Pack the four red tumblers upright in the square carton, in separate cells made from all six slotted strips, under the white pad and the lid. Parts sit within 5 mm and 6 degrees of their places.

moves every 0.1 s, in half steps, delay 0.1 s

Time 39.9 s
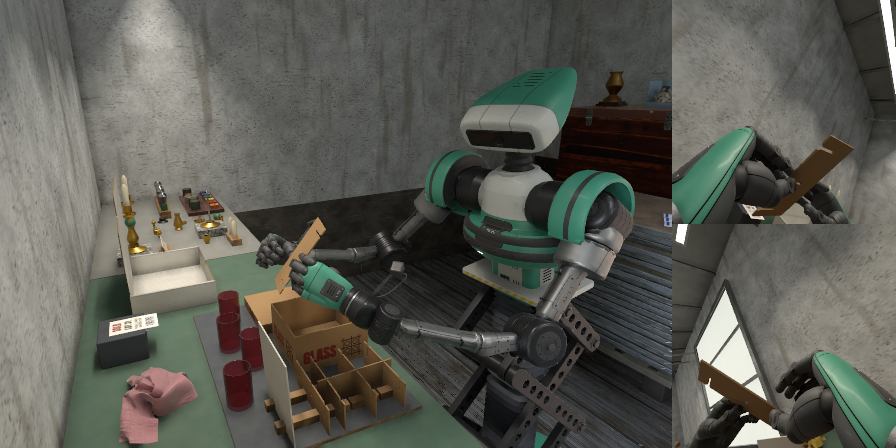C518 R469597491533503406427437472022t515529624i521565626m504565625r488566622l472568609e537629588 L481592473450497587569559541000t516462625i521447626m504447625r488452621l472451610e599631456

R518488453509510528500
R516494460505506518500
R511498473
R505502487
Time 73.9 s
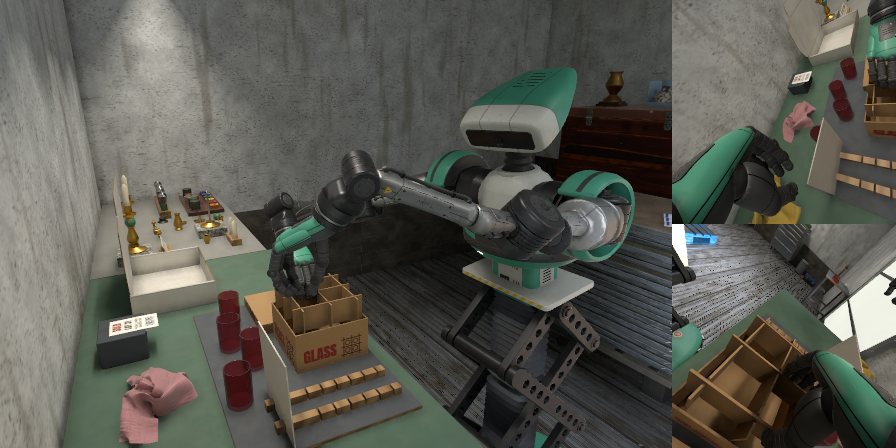C518 R477626511501600500548499412067t515506624i521588625m504587625r488586622l472584609e515594592 L485583423500600501594500466015t515468624i522438626m504438626r487438621l472436609e580562437

R500512500
R501528502
R501544502
R500552500498500501500
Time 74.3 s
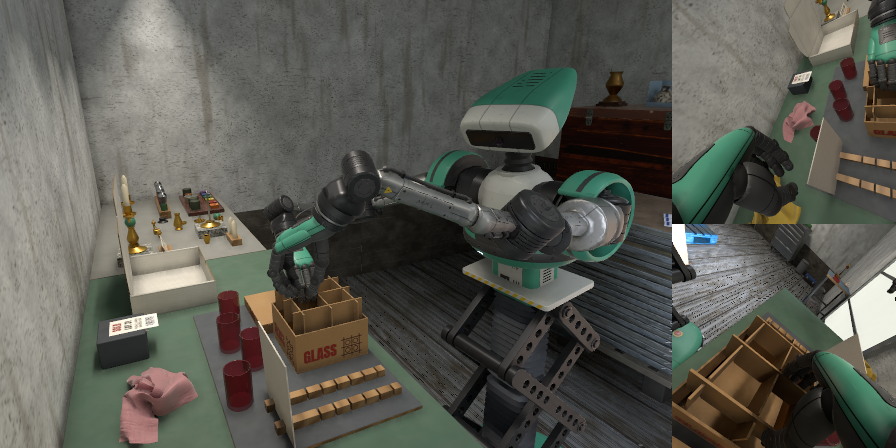C518 R477629511501600500548499412067t515506624i521588625m504587625r488586622l472584609e515595592 L485583423500600501594500466015t515468624i522438626m504438626r487438621l472436609e580562437

R500556500
R500556500e505512504
R500550500
R501542502
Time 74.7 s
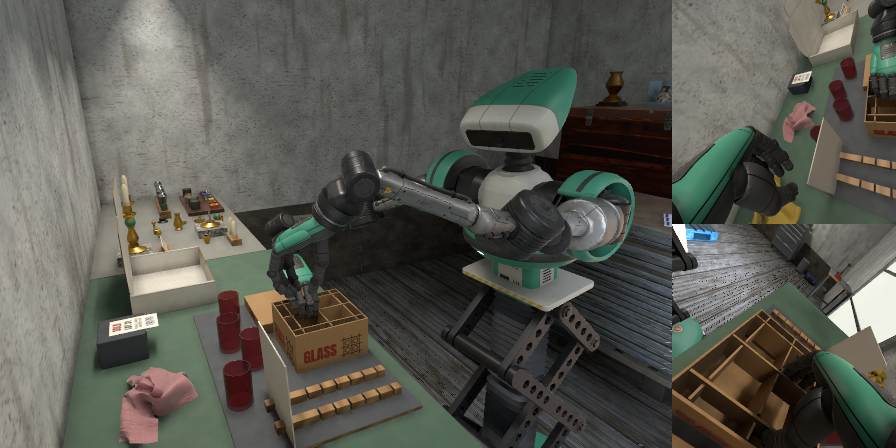C518 R477641511501600499548499412067t515506624i521588625m504587625r488586622l472584609e516599592 L485583423500600501594500466015t515468624i522438626m504438626r487438621l472436609e580563437

R503532500
R500520500t500509500i500496500m500497499r500499500
R500510500t500503500i500499500m500499500
Rt500499500i500501500m500501500r500501500
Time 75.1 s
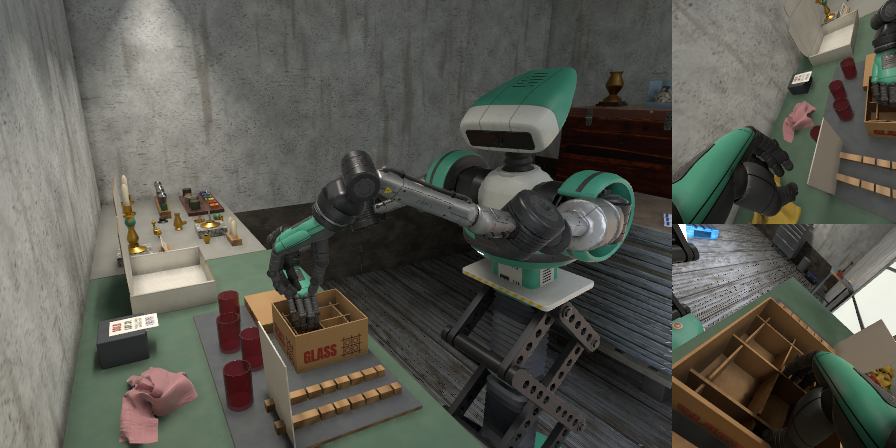C518 R477648511501600499548499412067t515506624i521588625m504587625r487586622l472584609e517601592 L485583423500600501594500466015t515468624i522438626m504438626r487438621l472436609e580563437

Rt500499500i500501500m500501500r500502500l500502500
Rt500498500i500502500m500502500r500502500l500503500
Rt500498500i500503500m500503500r500503500
Rt500497500r500503500l500502500
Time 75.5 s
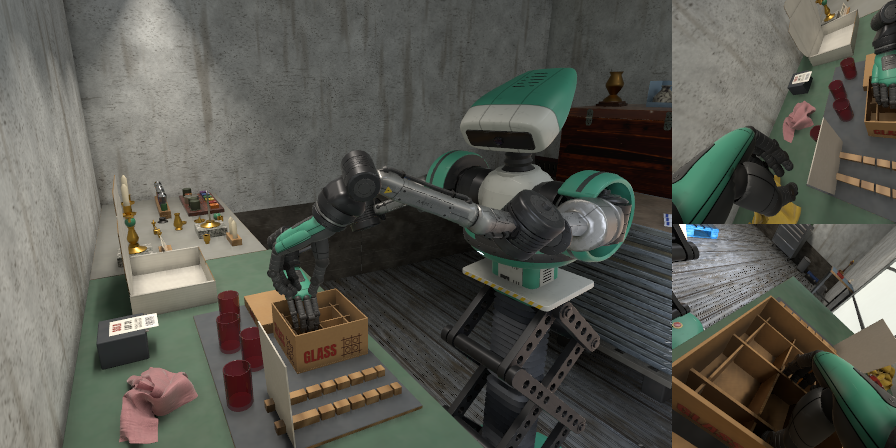C518 R477649511501600499548499412071t515504624i521590625m504589625r487588622l472587609e517602592 L485583423500600501594500466015t515468624i522438626m504438626r487438621l472436609e580563437

hold
R500496500t500497500l500501500 L501502502
R502484499t500499500 L505516511500494500500e518520470
R500466497 L512536524499490498500
